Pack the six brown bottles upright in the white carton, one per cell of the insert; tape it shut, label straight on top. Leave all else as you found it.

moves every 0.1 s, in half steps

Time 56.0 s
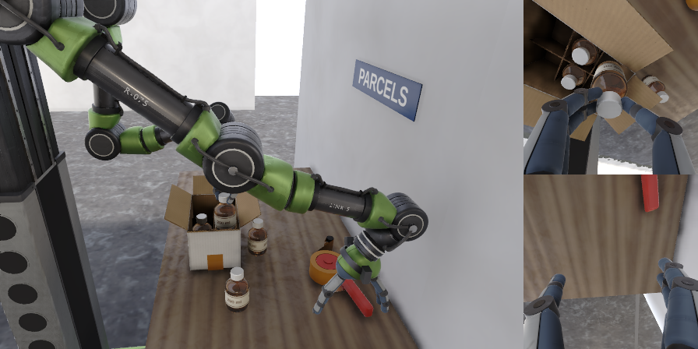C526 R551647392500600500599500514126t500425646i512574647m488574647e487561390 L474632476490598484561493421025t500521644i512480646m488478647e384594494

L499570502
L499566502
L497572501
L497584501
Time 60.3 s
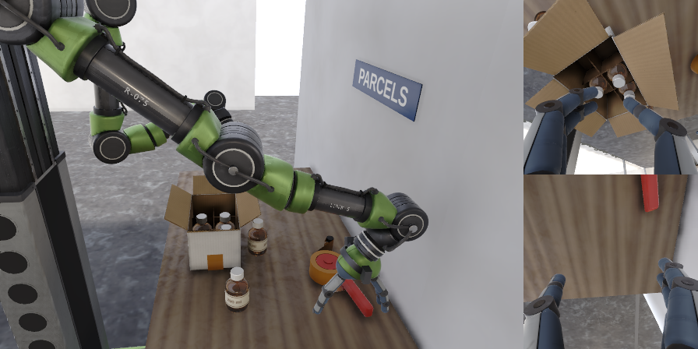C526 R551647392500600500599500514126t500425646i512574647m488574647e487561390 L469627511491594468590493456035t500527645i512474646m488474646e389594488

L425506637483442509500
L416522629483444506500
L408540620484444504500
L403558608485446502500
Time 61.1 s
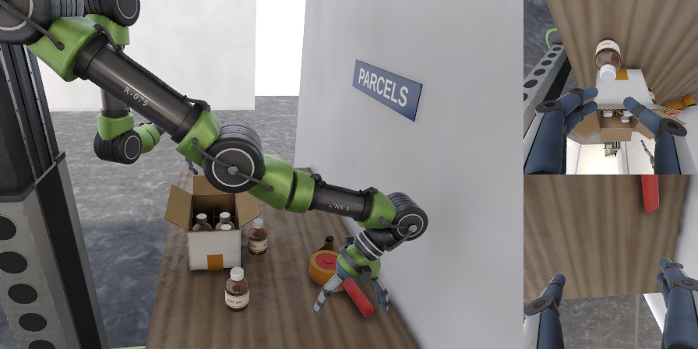C526 R551647392500600500599500514126t500425646i512574647m488574647e487561390 L446639542510587452599494509035t500527645i512474646m488474646e396595484

L501574468
L507550469
L506528478
hold
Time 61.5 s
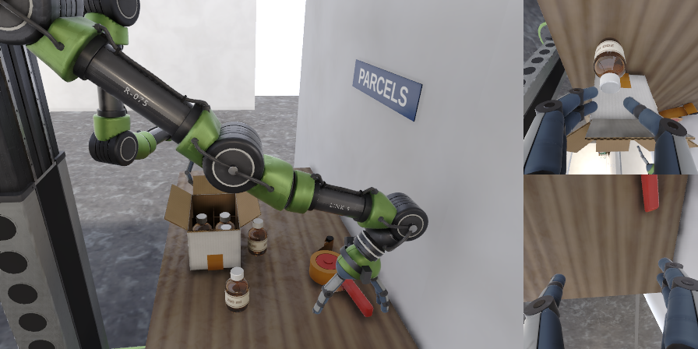C526 R551647392500600500599500514126t500425646i512574647m488574647e487561390 L445651537513586451599494516035t500527645i512474646m488474646e394594480

L499504497
hold
hold
L498502499t500502500i500499500m500498500
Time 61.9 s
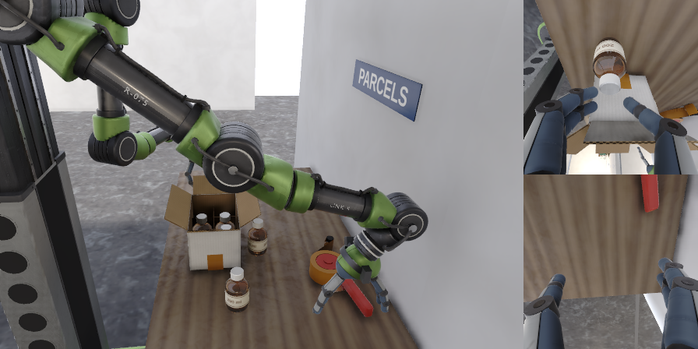C526 R551647392500600500599500514126t500425646i512574647m488574647e487561390 L445652537513586452599494516036t500527645i512474646m488474646e394594480

L500516500t500504500i500496500m500496500
L500534500
L500548500
L498550499i500499500
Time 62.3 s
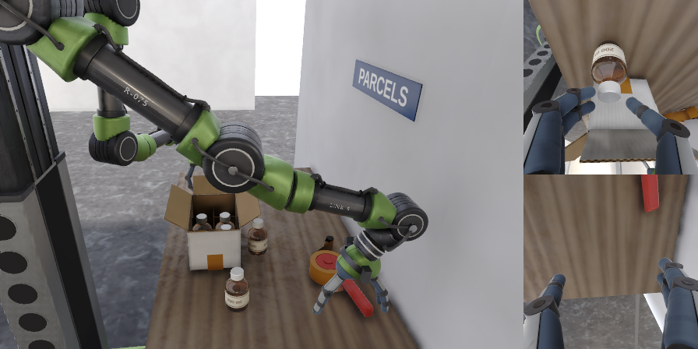C526 R551647392500600500599500514126t500425646i512574647m488574647e487561390 L446657537513586451599494516043t500530645i512470646m488471646e394594480

L498536499
L498520499500500500500
hold
hold
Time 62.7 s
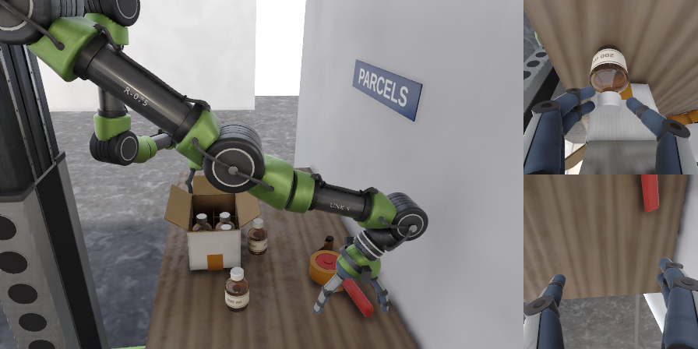C526 R551647392500600500599500514126t500425646i512574647m488574647e487561390 L446660537513586451599494516043t500531645i512470646m488470646e394594481

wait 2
L497500501t500496500i500505500m500505500
hold
Lt500496500i500505500m500505500
Lt500496500i500505500m500505500
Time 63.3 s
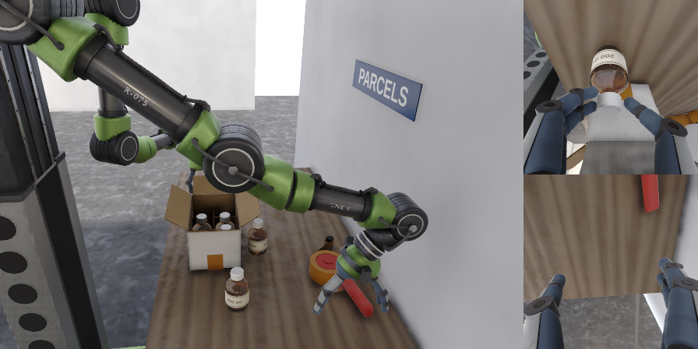C526 R551647392500600500599500514126t500425646i512574647m488574647e487561390 L446660537513586451599494516035t500527645i512475646m488475646e395594481

Lt500496500i500505500m500505500
Lt500496500i500505500m500505500
Lt500499500i500505500m500499500
Lt500497499i500502499m500503499
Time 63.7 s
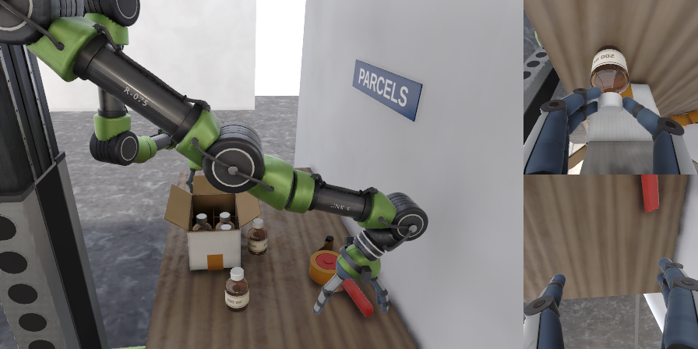C526 R551647392500600500599500514126t500425646i512574647m488574647e487561390 L446660537513586451599494516029t500524645i512479647m488477647e395594481

Lt500489496i500508497m500509497
Lt500485495i500511496m500513496
L498490511
L500476531
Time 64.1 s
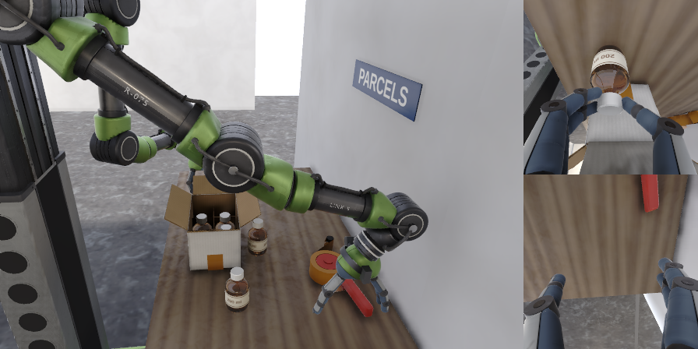C526 R551647392500600500599500514126t500425646i512574647m488574647e487561390 L446660537513586451599494516026t500522644i512480646m488478646e395594482

L501454557
L504430579
L503404581t500486495i500511496m500513496
L502378564t500484494i500513495m500515495
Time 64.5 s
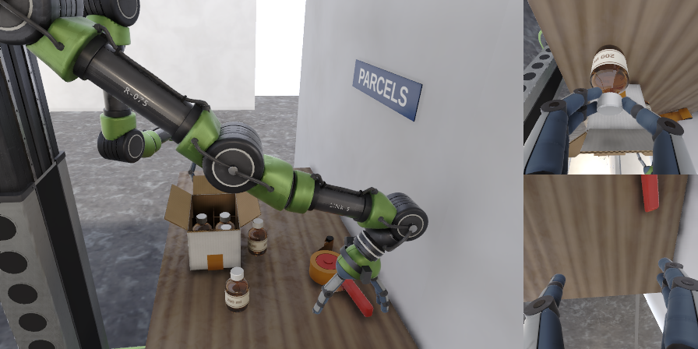C526 R551647392500600500599500514126t500425646i512574647m488574647e487561390 L446653545513586451599494516026t500522644i512480646m488478646e397595489

L499358537t500482493i500515495m500516495
L497348517t500481493m500517494
L498342503
L500342496
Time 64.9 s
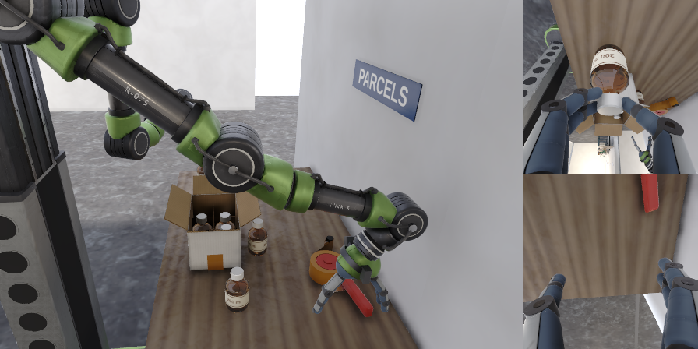C526 R551647392500600500599500514126t500425646i512574647m488574647e487561390 L446629552513587452599494516026t500522644i512480646m488478646e399595494

L512352479500508500500
L532372454498520499500
L550402423497532501500
L566434397497542501500
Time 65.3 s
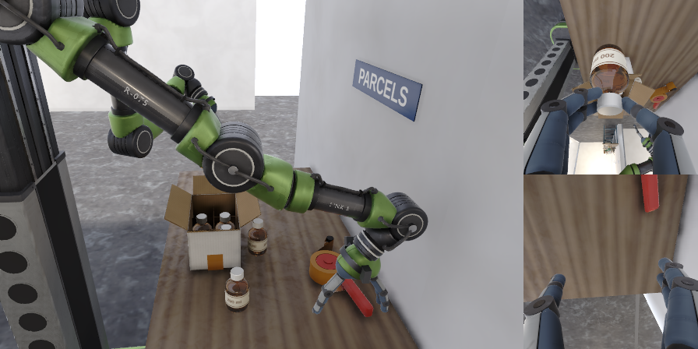C526 R551647392500600500599500514126t500425646i512574647m488574647e487561390 L449610549511587451599494511026t500522644i512480646m488478646e400595498

L571462377498548499500
L567480363498552499500
L557490353498554499500
L544496347498556499500
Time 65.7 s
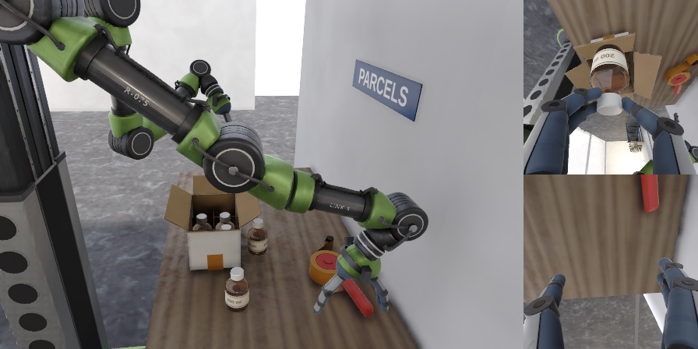C526 R551647392500600500599500514126t500425646i512574647m488574647e487561390 L461604528496587450598494482026t500522644i512480646m488478646e400595497

L528498344498556499500
L512500342498556499500
L496502342498556499500
L481504344498556499500
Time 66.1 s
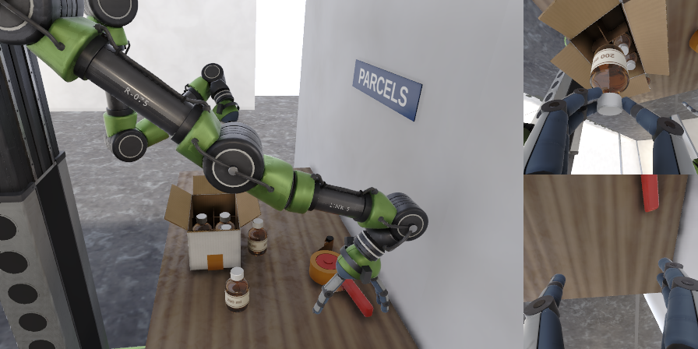C526 R551647392500600500599500514126t500425646i512574647m488574647e487561390 L465603507483587453590495457026t500522644i512480646m488478646e397595493

L465508347498556499500
L452512350498556499500
L449532370498550499500
L458564405498538499500
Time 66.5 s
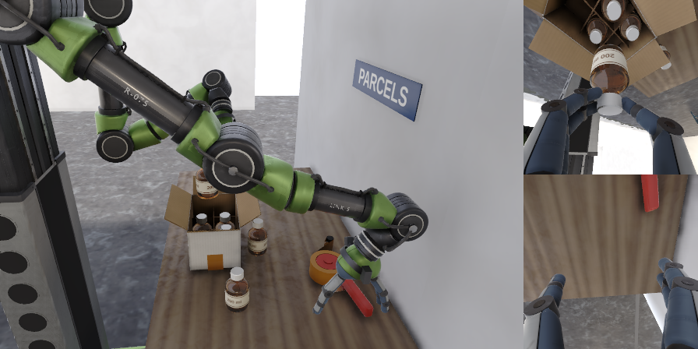C526 R551647392500600500599500514126t500425646i512574647m488574647e487561390 L459605481468587462571495429026t500522644i512480646m488478646e390595492

L472584441
L484588472498510499500
L492570490498504499500
L495542497
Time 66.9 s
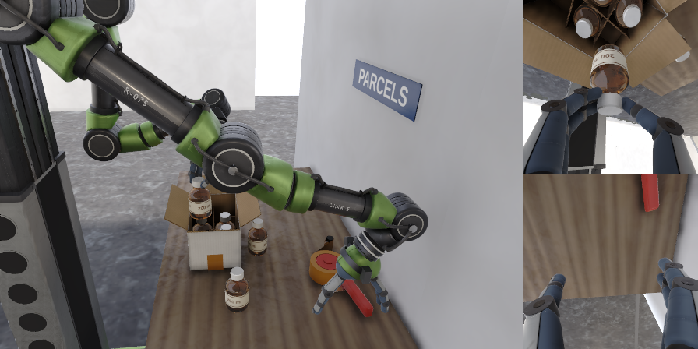C526 R551647392500600500599500514126t500425646i512574647m488574647e487561390 L456618473464586464563494423026t500522644i512480646m488478646e383594492

hold
hold
hold
hold
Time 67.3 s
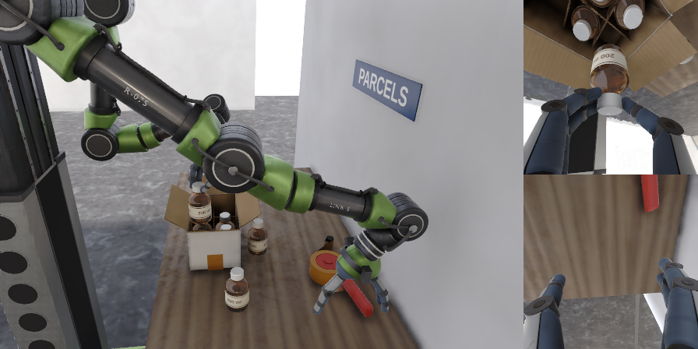C526 R551647392500600500599500514126t500425646i512574647m488574647e487561390 L456620473465586464563494423026t500522644i512480646m488478646e382594492

L499524502
L500550500
L500576500
L498586499
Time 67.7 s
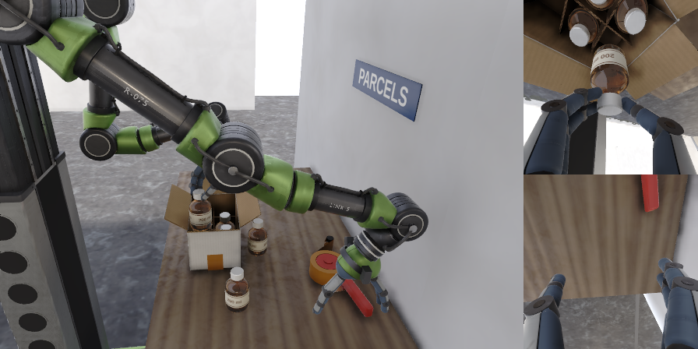C526 R551647392500600500599500514126t500425646i512574647m488574647e487561390 L456628473464586464563494423026t500522644i512480646m488478646e381594492

L498586499
L498582499
L497586501
L497594501
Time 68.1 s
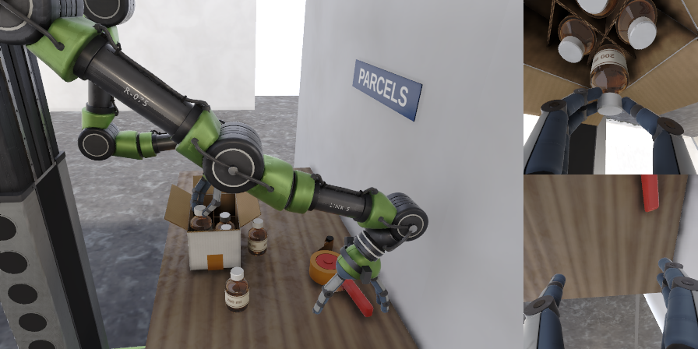C526 R551647392500600500599500514126t500425646i512574647m488574647e487561390 L456641473464586464563494423026t500522644i512480646m488478646e380593491

L497596501
L497590501
L497574501
L497556501
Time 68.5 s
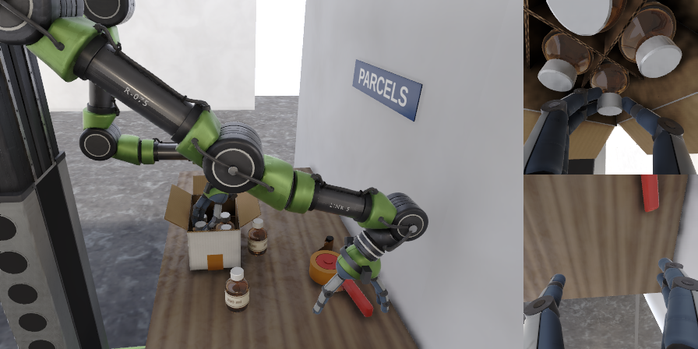C526 R551647392500600500599500514126t500425646i512574647m488574647e487561390 L456655473464586464563494423026t500522644i512480646m488479646e381593492

L499534502
hold
hold
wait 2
L497498501
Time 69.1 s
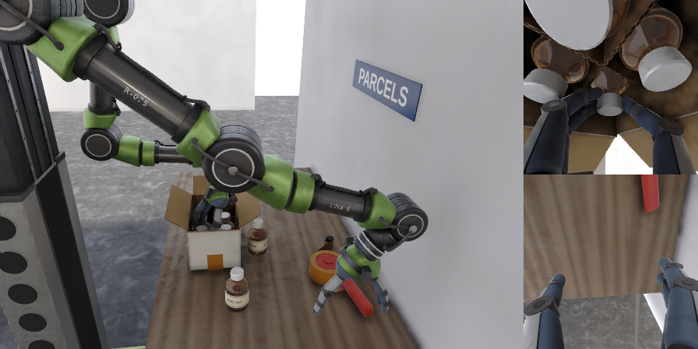C526 R551647392500600500599500514126t500425646i512574647m488574647e487561390 L456658473465586464563494423025t500522644i512480646m488479646e381594492

hold
hold
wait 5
Rt500505500i500495500m500495500 Lt500487496i500511497m500512496
Rt500512500i500488500m500488500 Lt500496499i500503499m500504499
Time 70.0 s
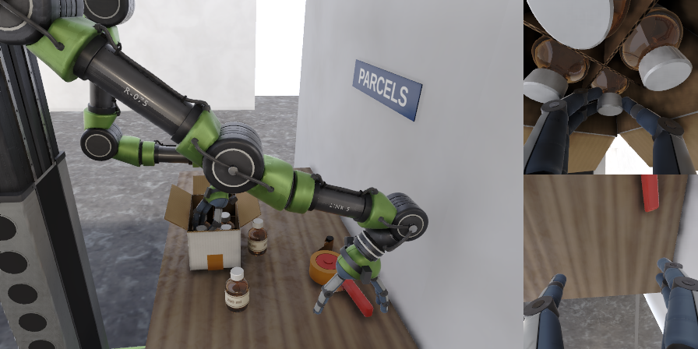C526 R551647392500600500599500514125t500428646i512570647m488570647e487561390 L456658473465586464563494423026t500522644i512480646m488479646e381594492

Ri500489500m500489500 Lt500501500i500499500m500499500
Rt500511499i500490499m500490499 Lt500502500i500498500m500498500
Rt500511499i500490499m500490499 Lt500502500i500498500m500498500
Rt500511500i500489500m500489500
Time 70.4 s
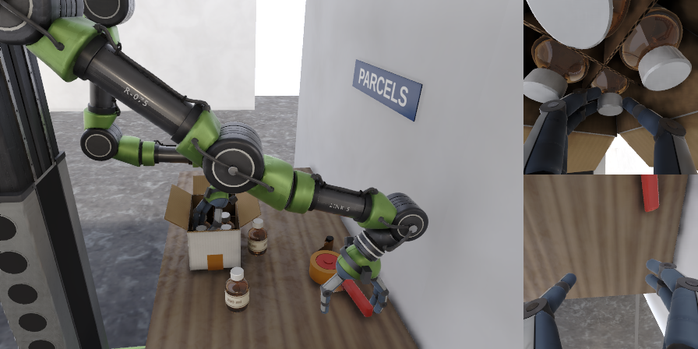C526 R551647392500600500599500514095t500443645i512556646m488556646e487561390 L456658473465586464563494423031t500525645i512478646m488476646e381594492

Rt500512500i500488500m500488500 Li500498500
Rt500513500i500487500m500487500
Rt500512500i500488500m500488500 Lt500499500
Rt500512500i500488500m500488500 Li500498500
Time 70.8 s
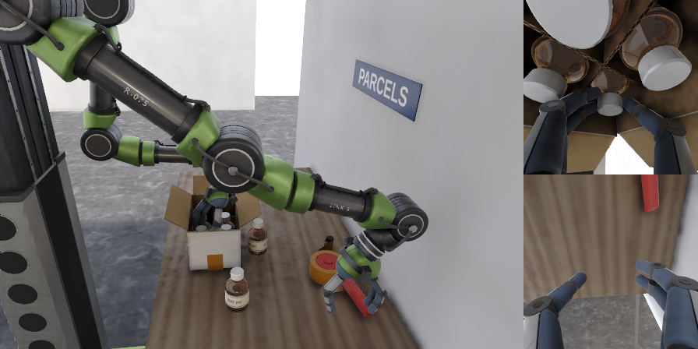C526 R551647392500600500599500514069t500457645i512543646m488543646e487561390 L456658473465586464563494423031t500525645i512478646m488476646e381594492

Rt500512500i500488500m500488500
Rt500503500i500498500m500498500 Li500497500
Rt500513498i500490499m500490499
Rt500502500i500498500m500498500
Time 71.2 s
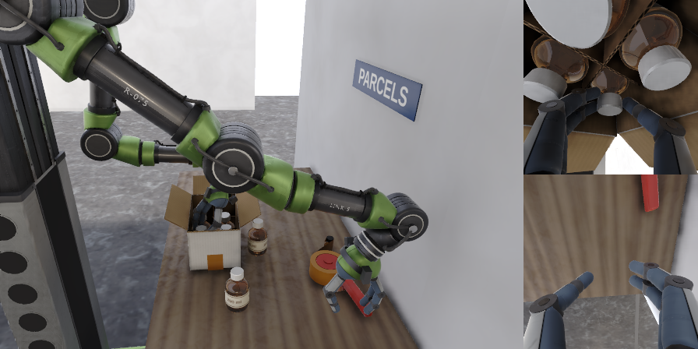C526 R551647392500600500599500514045t500470645i512532646m488532646e487561390 L456658473465587464563494423031t500525645i512478646m488476646e381594492

Rt500512497i500490498m500490498 L499500502
Rt500499500i500500501m500500501
R498498503501502498500t500498501i500500501m500500501 L499494502
R503498514501508494500i500502501m500502501 L497474501
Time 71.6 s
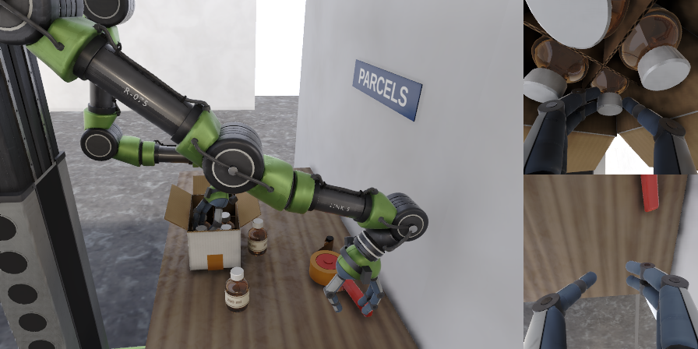C526 R551647392500600500599500514042t500471645i512530647m488530647e487561390 L456658473465587465563494423031t500525645i512477646m488476646e381594492

R508498530504514486500 L496446502
R514498550507524476500 L500410512502496501500
R515498569509536468500 L506386529504492500500
R508498588514548462500 L518388564511480504500t500501500i500499500m500499500
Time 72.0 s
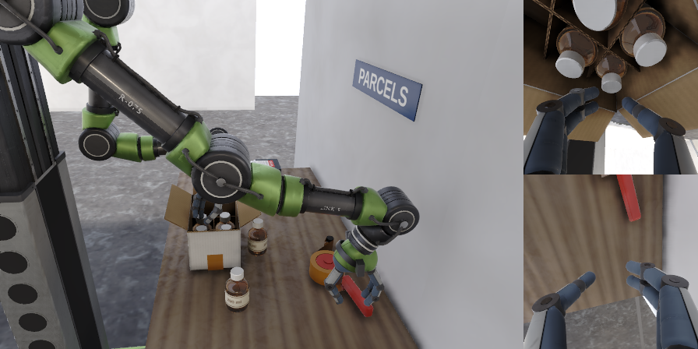C526 R554648400512599503599488500043t500470646i512530647m488530647e482567391 L457645476465587465565495424032t500524645i512475646m488476646e380593491

R490498603520558458500 L528402598518472506500t500502500
R460500611526566460500 L535422625522464506500
R428500609530572465500 L533436643524460507500m500499500
R397498595535572472500 L523452653525460508500t500501500
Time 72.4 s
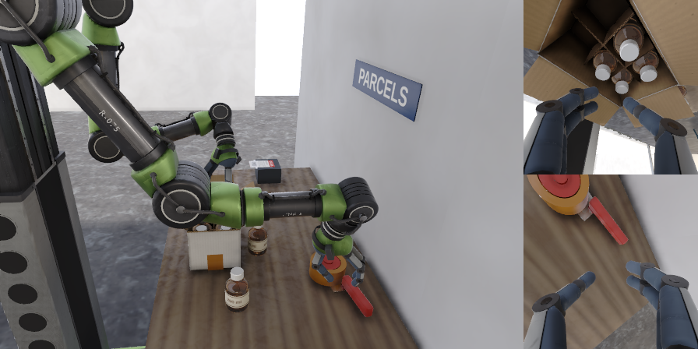C526 R549648416534594506588470464043t500470646i512530647m488530647e463582393 L462632495469589468578505438035t500526645i512475646m488475646e386594490

R374498579536568479500 L514464660525460508500t500501500
R359498561538562488500 L503476663525462508500t500501500
R350500548537556492500 L494486662525462508500t500500501
R348502537537552496500 L483492662525462508500
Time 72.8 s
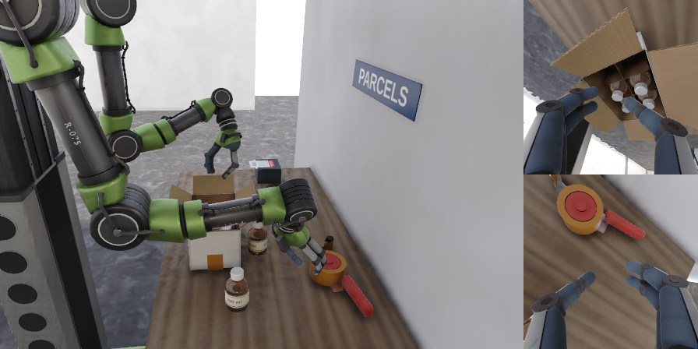C526 R528648426544589511568474432043t500470646i512530647m488530647e434593390 L463628520471592473589515457036t500527645i512475646m488474646e395595492

R346506527535550500500 L471498662528460507500
R345508517536546503500 L459502659528460507500
R346512508536544505500 L445506656530458508500
R352512503535540507500 L433512651530454508500
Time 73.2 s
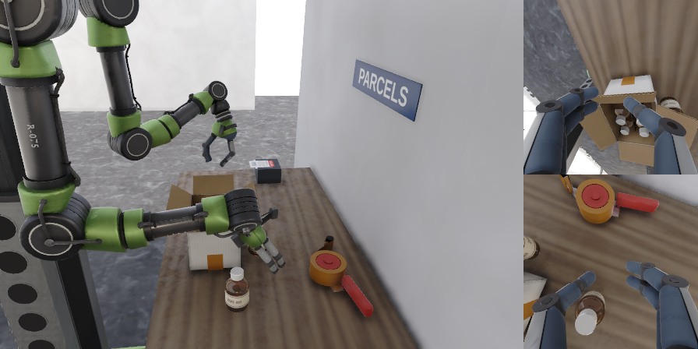C526 R504649429546587516549490413043t500470646i512530647m488530647e407595384 L457629544473594480595523480035t500527646i512475646m488474646e400595496

R362512502533536508500 L424520643532452509500
R386510500526530506500 L419528633533450511500
R412508499519522504500 L420532620533452511500
R447504499512514503500 L431532596528460507500
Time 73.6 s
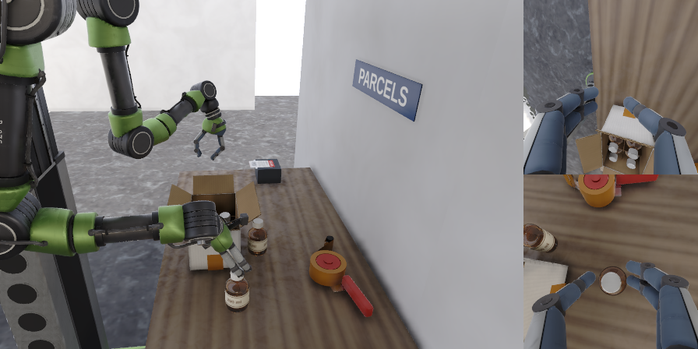C526 R488651429546587520536503407043t500470646i512530647m488530647e387591378 L446632563472595486596529506035t500527646i512475646m488474646e401595498

R473502498 L446526571522470506500
L466518542516482505500
hold
hold
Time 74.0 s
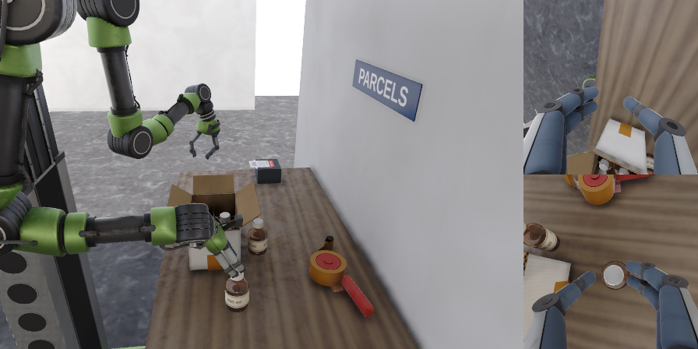C526 R485651429546586521533506406043t500470646i512530647m488530647e383589376 L439636572471595492593530522035t500527646i512475646m488474646e400595498

hold
hold
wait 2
R498518499
R498536499
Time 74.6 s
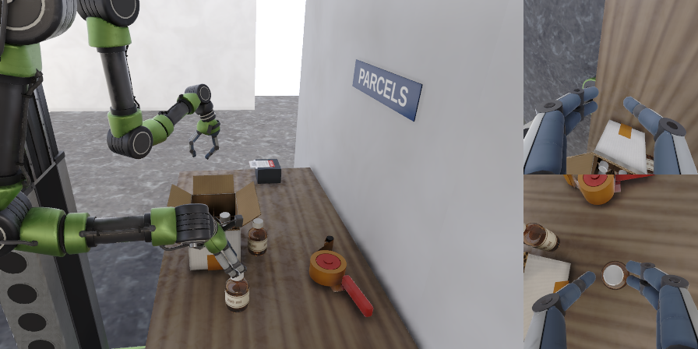C526 R485651429546586521533506406043t500470646i512530647m488530647e383590376 L439636572471595492593530522035t500527646i512475646m488474646e400595497

R498550499
R498550499
R498538499
hold
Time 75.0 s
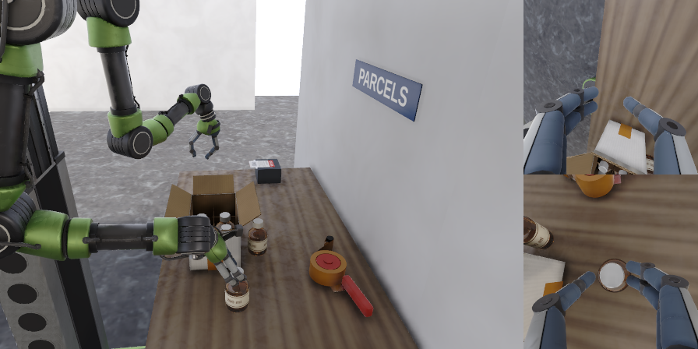C526 R485658429546586521533506406043t500470646i512530647m488530647e385590377 L439636572471595493593530522035t500527646i512475646m488474646e400595497

hold
hold
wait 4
R497498498
hold
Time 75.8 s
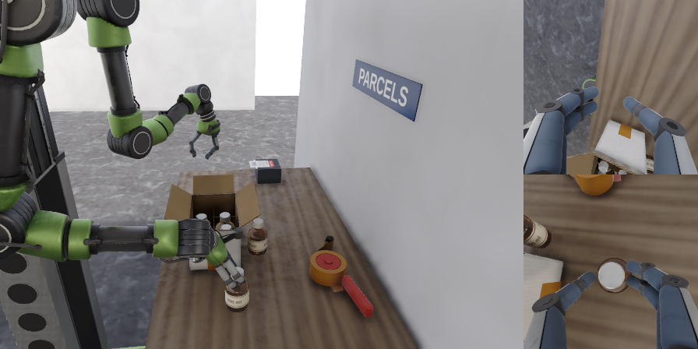C526 R485660429546586521533506406043t500470646i512530647m488530647e385590377 L439636572471595492593530522035t500527646i512475646m488474646e400595497

hold
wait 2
Rt500505500i500495500m500495500
hold
Rt500505500i500495500m500495500
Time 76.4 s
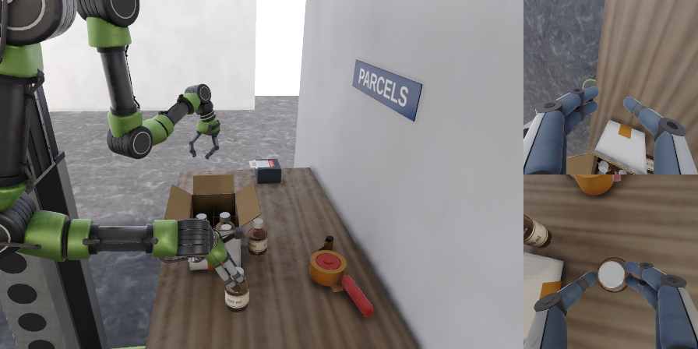C526 R484660429546586521533506406037t500473646i512526647m488526647e385590377 L439636572471595493593530522035t500527646i512475646m488474646e400595497

Rt500505500i500495500m500495500
Rt500505500i500495500m500495500
Rt500505500i500494500m500495500
Rt500501499i500498499m500499499
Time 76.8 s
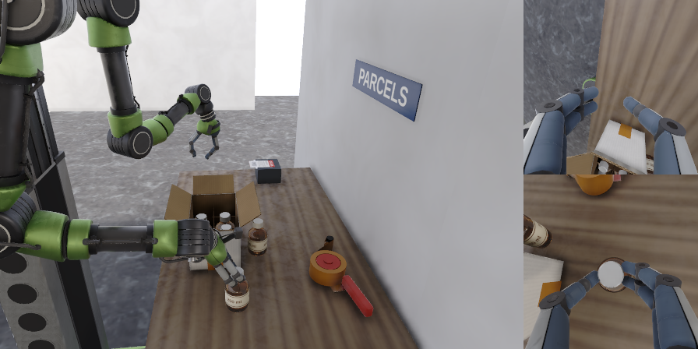C526 R484660429546586521533506406029t500477646i512523647m488522647e385590377 L439636572471595493593530522035t500527646i512475646m488474646e400595497

Rt500509497i500493498m500493498
Rt500517493i500487495m500487495
Rt500522491i500483494m500483494
R498486499t500520492i500483494
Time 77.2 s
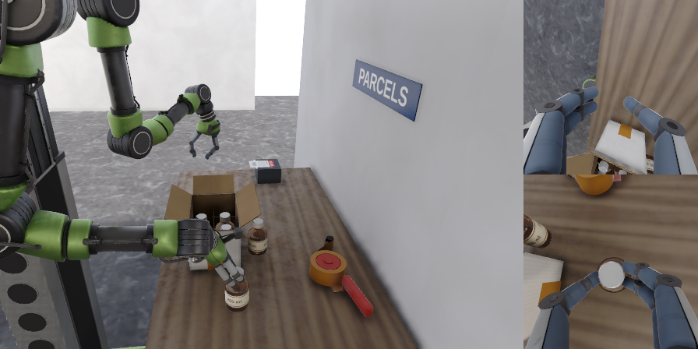C526 R484660429546586521533506406026t500479644i512522647m488521646e385590377 L439636572471595492593530522035t500527646i512475646m488474646e400595497

R498460499i500482494
R498426499
R498390499
R498362499
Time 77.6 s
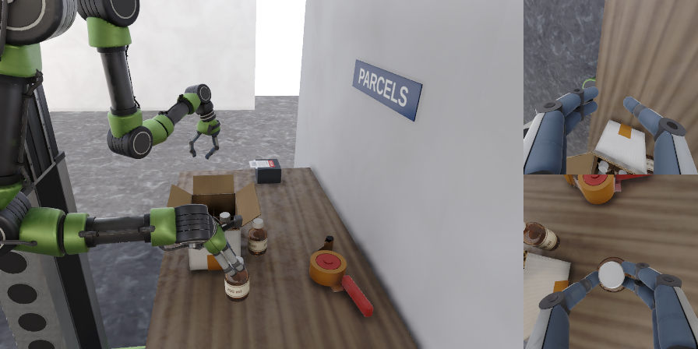C526 R484649429546586521533506406026t500479644i512522647m488521646e383589376 L439636572471595493593530522035t500527646i512475646m488474646e400595497

R498346499
R498340499
R498340499
R497344510500498500500
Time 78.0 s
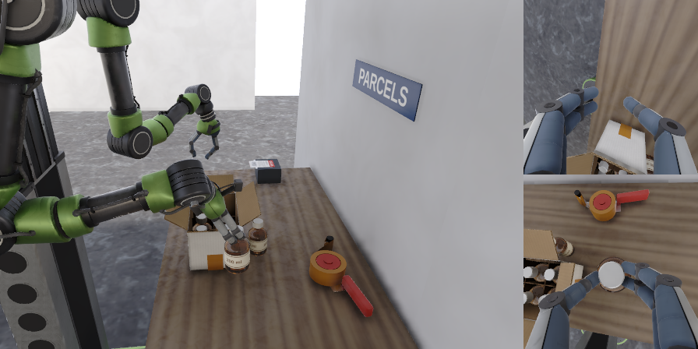C526 R484624429546586521533506406026t500479644i512522647m488521646e382589376 L439636572471595492593530522035t500527646i512475646m488474646e400595497

R493352528500496500500
R485376561500492500500
R477410598500488500500
R473444628500484500500
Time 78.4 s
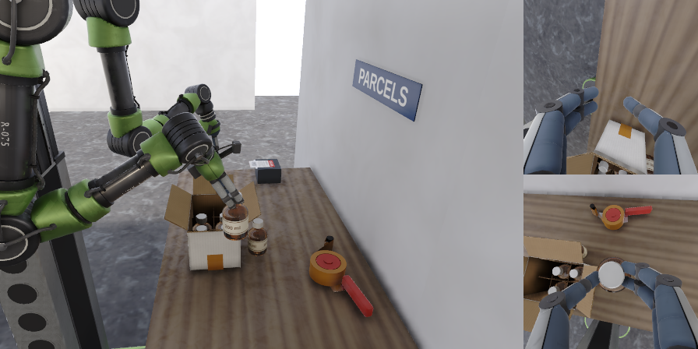C526 R483607436545586522536506407026t500479644i512522647m488521646e391592375 L439636572471595493593530522035t500527646i512475646m488474646e400595497

R470470645500482500500
R467484653500480500500
R465492656503480499500
R465496656503480499500
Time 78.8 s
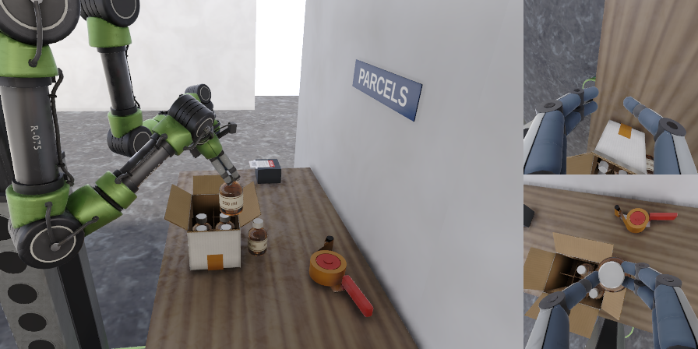C526 R478603462542587527546505411026t500479644i512522647m488521646e405594377 L439636572471595493593530522035t500527646i512475646m488474646e400595497

R465498656503480499500
R465500656502480501500
R466504654502480501500
R468508655502480501500
